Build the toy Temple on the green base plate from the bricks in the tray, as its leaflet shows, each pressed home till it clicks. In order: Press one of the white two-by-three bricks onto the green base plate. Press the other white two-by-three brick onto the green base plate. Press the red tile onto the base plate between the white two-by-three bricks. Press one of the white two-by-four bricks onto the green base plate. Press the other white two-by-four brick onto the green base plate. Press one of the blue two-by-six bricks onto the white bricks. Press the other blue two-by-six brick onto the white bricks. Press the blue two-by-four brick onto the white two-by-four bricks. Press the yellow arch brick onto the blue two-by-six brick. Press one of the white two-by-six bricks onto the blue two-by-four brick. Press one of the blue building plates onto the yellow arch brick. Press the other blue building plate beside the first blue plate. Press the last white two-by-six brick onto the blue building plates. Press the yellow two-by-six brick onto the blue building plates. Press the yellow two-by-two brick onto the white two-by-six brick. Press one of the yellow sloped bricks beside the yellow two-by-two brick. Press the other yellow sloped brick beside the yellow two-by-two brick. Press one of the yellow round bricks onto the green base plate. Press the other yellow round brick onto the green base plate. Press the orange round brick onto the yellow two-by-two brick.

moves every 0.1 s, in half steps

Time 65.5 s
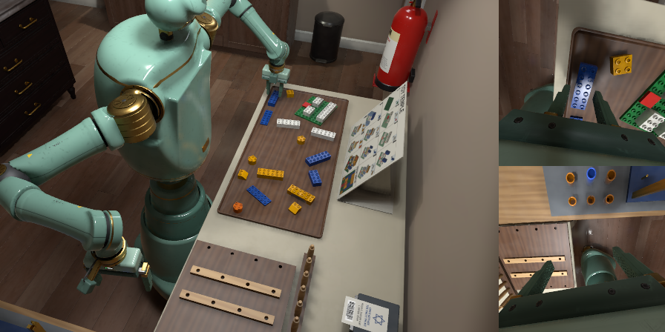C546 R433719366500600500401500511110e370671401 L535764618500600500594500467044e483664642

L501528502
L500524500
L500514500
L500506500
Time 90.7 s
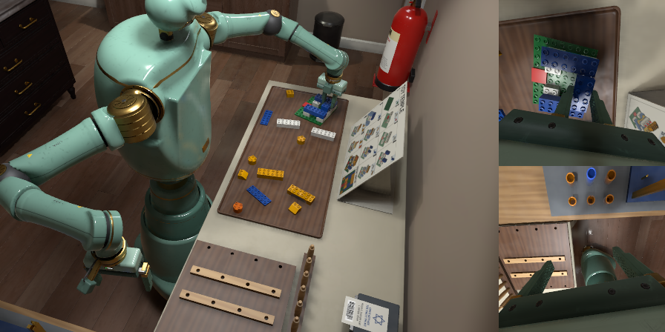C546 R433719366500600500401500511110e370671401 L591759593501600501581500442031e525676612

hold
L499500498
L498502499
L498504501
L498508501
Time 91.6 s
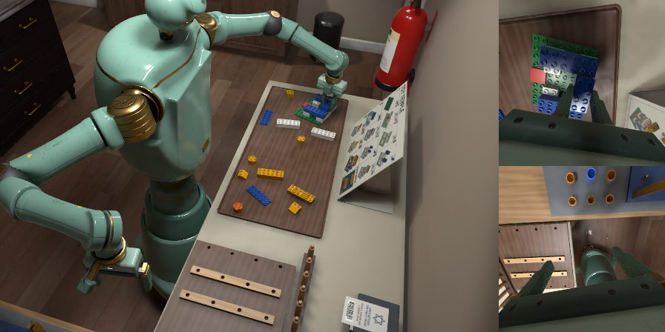C546 R433719366500600500401500511110e370671401 L591759592501600501581499442031e525677612

hold
L498500501
hold
hold
L500498500505500495500
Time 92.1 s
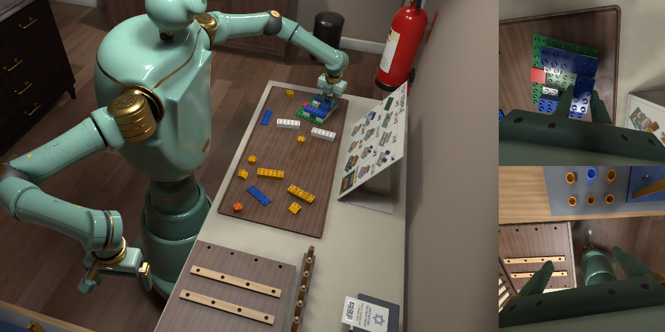C546 R433719366500600500401500511110e370671401 L591759593501600501581500442031e525677612

L499496502515498488500
L501496502515498488500
L502498501509500494500
hold
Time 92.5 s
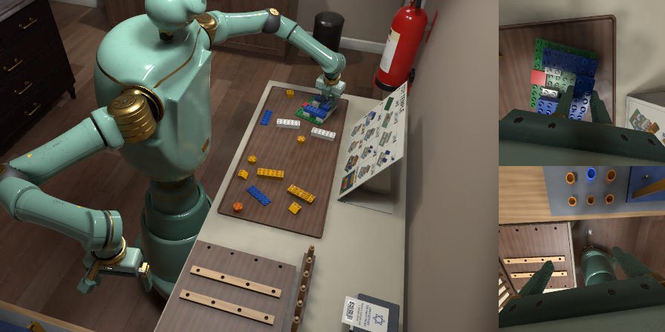C546 R433719366500600500401500511110e370671401 L591759593509599510582499442031e524676614

L498500499
hold
L501500502
hold
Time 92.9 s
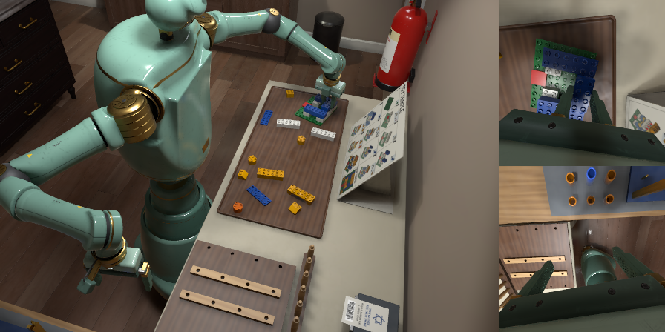C546 R433719366500600500401500511110e370671401 L591759593509599510581499442031e524676614

hold
hold
L498502501
L498506501
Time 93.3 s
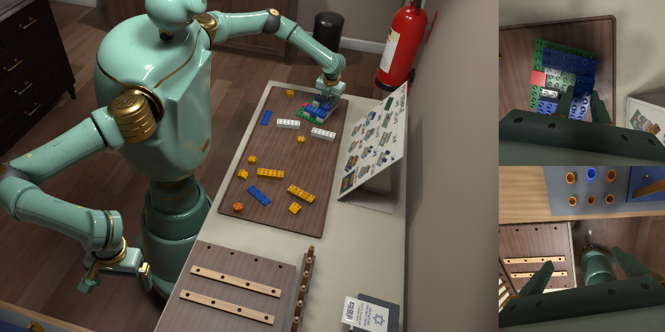C546 R433719366500600500401500511110e370671401 L591759593509599510581499442031e524676614

L500506500
L499504498
L499504498
L500506500
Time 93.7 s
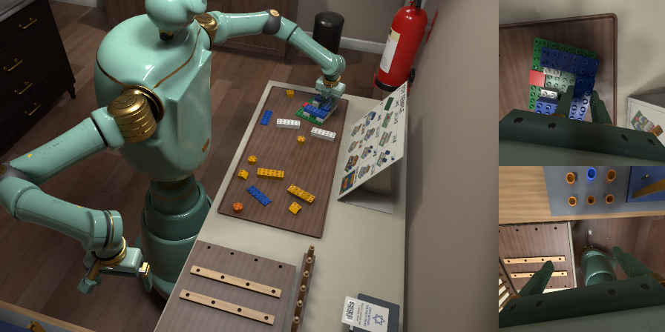C546 R433719366500600500401500511110e370671401 L591760593509599510581499442031e525676613

L500506500
hold
hold
hold
L500502500
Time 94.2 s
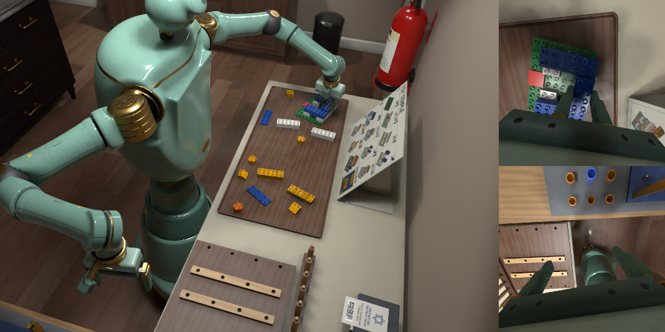C546 R433719366500600500401500511110e370671401 L591761593509599510581499442031e525677613

L500504500
L500504500
L500504500
hold
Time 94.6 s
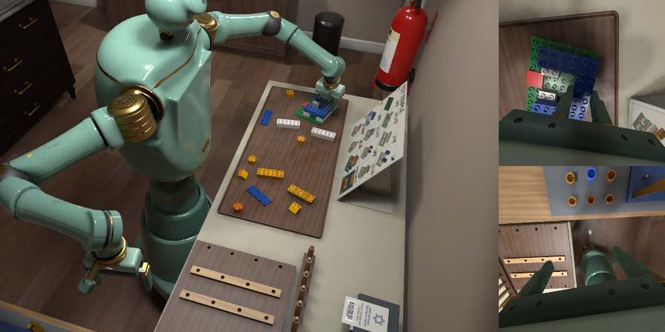C546 R433719366500600500401500511110e370671401 L591762593508599510581499442031e525677612

L500502500
L500504500
L500506500
L500512500
L500518500
L500522500
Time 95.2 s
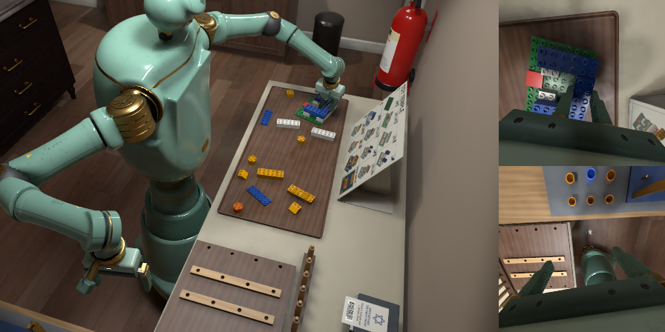C546 R433719366501600501401501511110e370671401 L591763593509599511581499442031e525678612

L500526500
hold
hold
L500512500
L500504500
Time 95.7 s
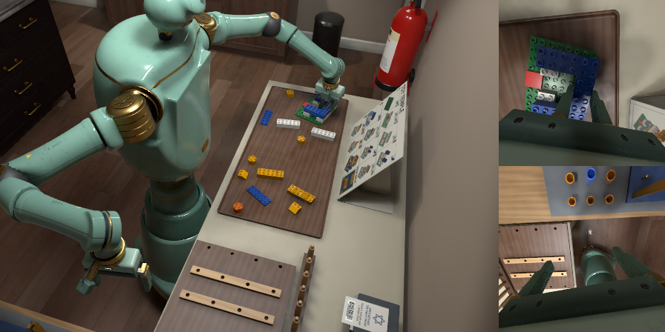C546 R433719366501600501401501511110e370671401 L591763593509599511581499442031e525678612

L500502500
hold
hold
L498502501498500501513
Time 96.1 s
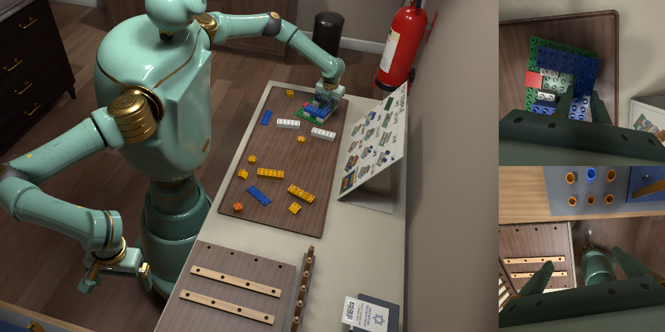C546 R433719366500600500401500511110e370671401 L591763593509599511581499442031e525678612

hold
hold
hold
L500496500
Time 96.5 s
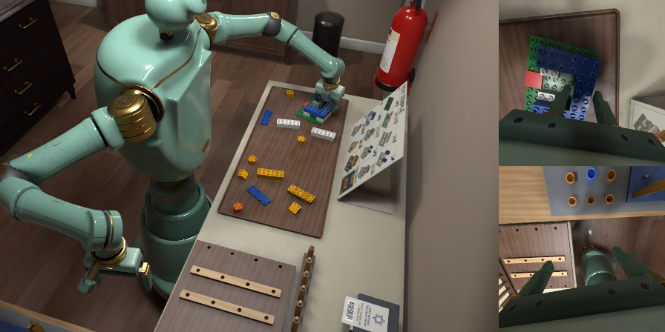C546 R433719366500600500401500511110e370671401 L591764593509599510581499442044e525678612

L500484500
L499470496500498500500
L493456481500490500500
L485450459498480501500
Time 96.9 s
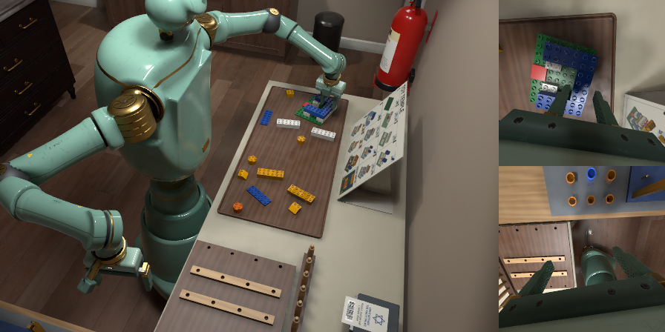C546 R433719366500600500401500511110e370671401 L590756590508599510585498447044e524675614

L475466432498472501500
L467488409499466502500e520488476
L467500399497462503500e524492467
L467502399496462501500e527496462
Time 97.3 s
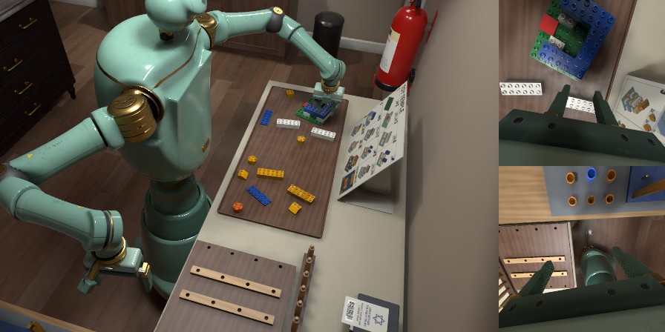C546 R433719366500600500401500511110e370671401 L583753570505599510596498471044e528673610

L465504400496462501500
L465504400496462501500
L465504400496462501500
L467504399496462501500
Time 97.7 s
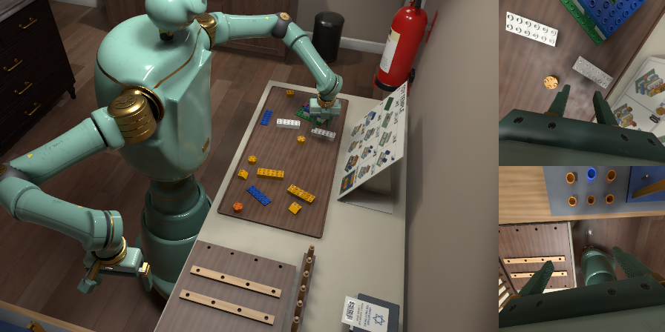C546 R433719366500600500401500511110e370671401 L575754548501600508600499499044e534673600

L467506399496462499500
L465506402496462499500
L465504402496462499500e521498432
L467504399496462499500
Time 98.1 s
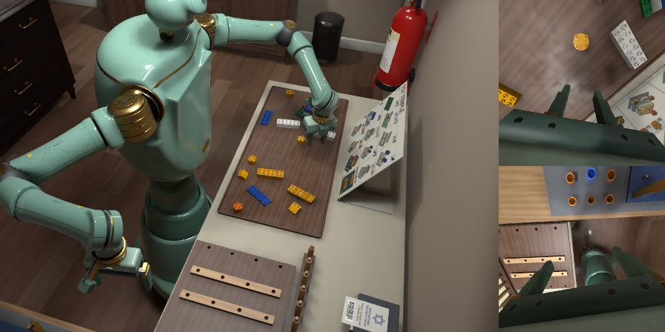C546 R433719366500600500401500511110e370671401 L568755526499600506596499528044e539673586

L467504399496462499500
L465506400496464499500
L467504401495464497500
L467504401495462497500
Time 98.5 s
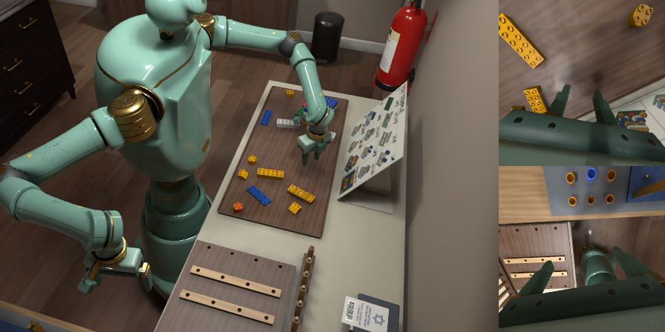C546 R433719366500600500401500511110e370671401 L560757504499600503584499554044e541674569

L467504399495462497500
L467506401495462497500
L469508409497466497500
L472510420498470499500e484504426
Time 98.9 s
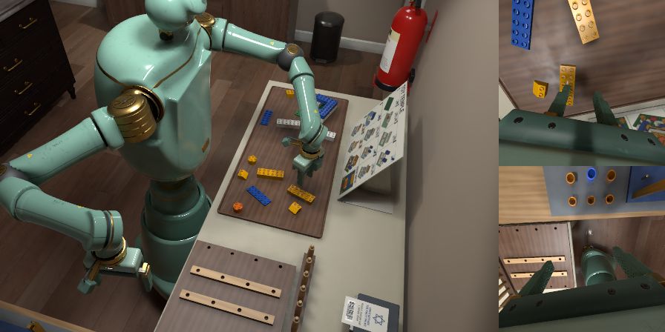C546 R433719366500600500401500511110e370671401 L554758485499600502568499573044e539676550

L481514445498476499500
L489516468498484499500
L497512488
L499504498
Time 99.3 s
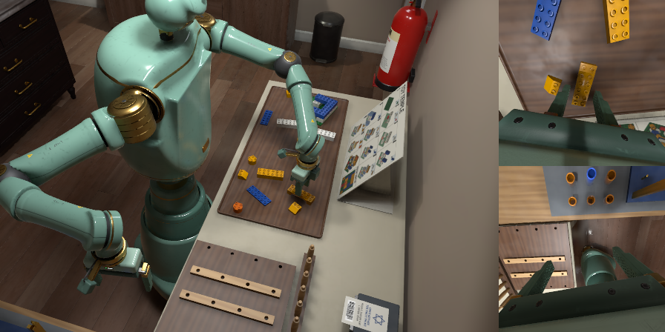C546 R433719366500600500401500511110e370671401 L551761477499600501558500581044e537678542

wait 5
L501500502
hold
hold
hold
L499506502
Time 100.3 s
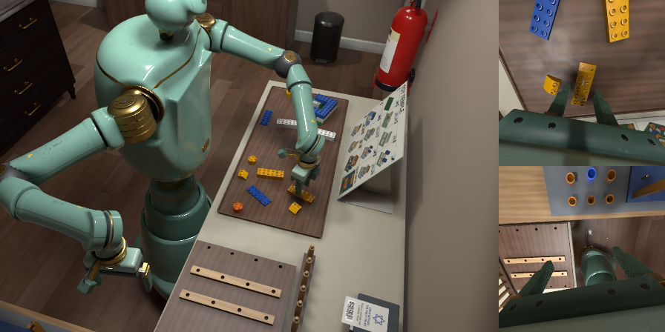C546 R433719366500600500401500511110e370671401 L551761477500600500558500581044e537678542

L497514505
L497526503499498498500
L499532502
L500528500
